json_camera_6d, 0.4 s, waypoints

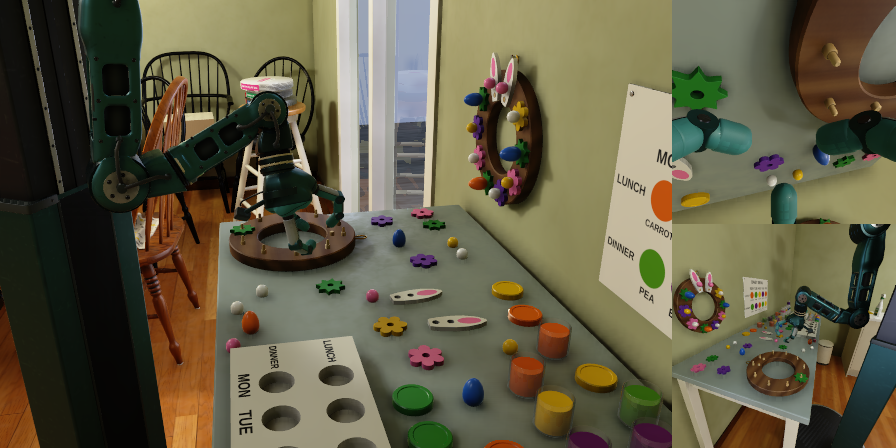R -34 19 1142, 43 66 62, 22 -74 64, 47, tips 0 -32 137, 27 16 137, -27 16 137. Base. Camera 521, -2 -93 -37
{"arm": {"position": [-0.034, 0.019, 1.142], "rotation": [-0.877, 0.136, 0.460, 0.222, -0.735, 0.640], "gripper": 0.047, "thumb": [0.000, -0.032, 0.137], "index": [0.027, 0.016, 0.137], "middle": [-0.027, 0.016, 0.137]}, "base": [0.000, 0.000, 0.000]}

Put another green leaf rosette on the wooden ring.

{"arm": {"position": [-0.013, 0.054, 1.105], "rotation": [-0.980, 0.199, -0.031, -0.117, -0.439, 0.891], "gripper": 0.047, "thumb": [0.000, -0.032, 0.137], "index": [0.027, 0.016, 0.137], "middle": [-0.027, 0.016, 0.137]}, "base": [0.000, 0.000, 0.000]}
